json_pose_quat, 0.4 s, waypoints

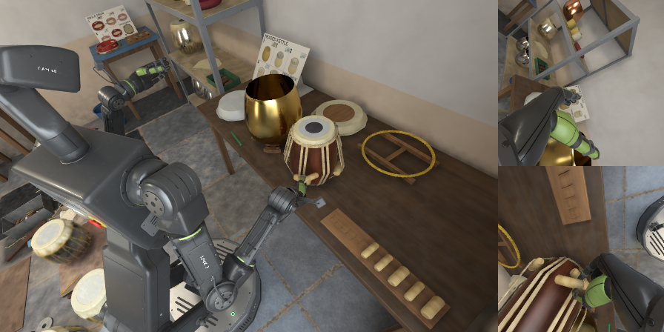R 379 -407 130, 98 8 -16, -15 -14 -98, 7, tips 15 32 124, 15 63 125, 6 45 63, -10 43 56, -22 42 51. L 491 161 490, 65 -75 11, -76 -63 17, 96, tips 15 12 123, 21 -106 124, 4 -106 125, -13 -107 122, -28 -104 102. Base. Camera -114 -544 821, 54 40 -74, 41 -89 -17
{"right": {"position": [0.379, -0.407, 0.130], "rotation": [0.448, -0.593, 0.478, -0.469], "gripper": 0.007, "thumb": [0.015, 0.032, 0.124], "index": [0.015, 0.063, 0.125], "middle": [0.006, 0.045, 0.063], "ring": [-0.010, 0.043, 0.056], "little": [-0.022, 0.042, 0.051]}, "left": {"position": [0.491, 0.161, 0.490], "rotation": [0.370, 0.627, -0.224, 0.648], "gripper": 0.096, "thumb": [0.015, 0.012, 0.123], "index": [0.021, -0.106, 0.124], "middle": [0.004, -0.106, 0.125], "ring": [-0.013, -0.107, 0.122], "little": [-0.028, -0.104, 0.102]}, "base": [0.000, 0.000, 0.000]}

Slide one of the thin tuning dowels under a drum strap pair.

{"right": {"position": [0.397, -0.422, 0.129], "rotation": [0.437, -0.581, 0.492, -0.480], "gripper": 0.000, "thumb": [0.016, 0.041, 0.121], "index": [0.016, 0.055, 0.123], "middle": [0.006, 0.044, 0.063], "ring": [-0.011, 0.043, 0.056], "little": [-0.021, 0.041, 0.051]}, "left": {"position": [0.491, 0.160, 0.490]}}
